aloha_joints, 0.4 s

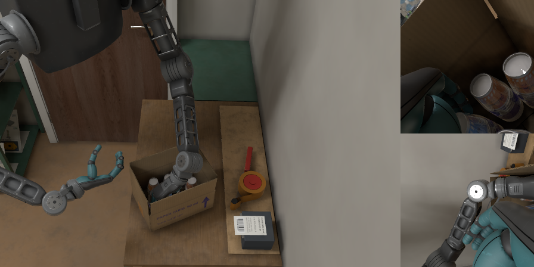R joints -13 49 -27 102 145 -63 11, 299 -134 384, -41 79 45, 65 60 -47, 53, tips 15 13 124, 21 81 126, 4 81 125, -12 81 122. L joints 28 7 -56 55 67 -57 -96, 430 -20 85, 15 -2 -99, 43 90 5, 39, tips 15 -19 125, 21 -72 125, 4 -74 125, -13 -68 122. Torso joints 695. Base. Camera 1010 -547 1398, -42 50 -76, 74 68 5
[0.489, 0.130, -0.984, 0.957, 1.172, -1.002, -1.675, 0.40, 0.015, -0.019, 0.125, 0.021, -0.072, 0.125, 0.004, -0.074, 0.125, -0.013, -0.068, 0.122, -0.222, 0.854, -0.470, 1.772, 2.539, -1.094, 0.196, 0.55, 0.015, 0.013, 0.124, 0.021, 0.081, 0.126, 0.004, 0.081, 0.125, -0.012, 0.081, 0.122, 0.695, 0.000, 0.000, 0.000]

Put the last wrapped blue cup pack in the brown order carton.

[0.489, 0.128, -0.985, 0.951, 1.172, -1.000, -1.676, 0.49, 0.015, -0.016, 0.125, 0.021, -0.077, 0.125, 0.004, -0.078, 0.125, -0.013, -0.073, 0.122, -0.222, 0.855, -0.469, 1.773, 2.539, -1.093, 0.197, 0.55, 0.015, 0.013, 0.124, 0.021, 0.080, 0.125, 0.004, 0.080, 0.125, -0.012, 0.082, 0.122, 0.695, 0.000, 0.000, 0.000]
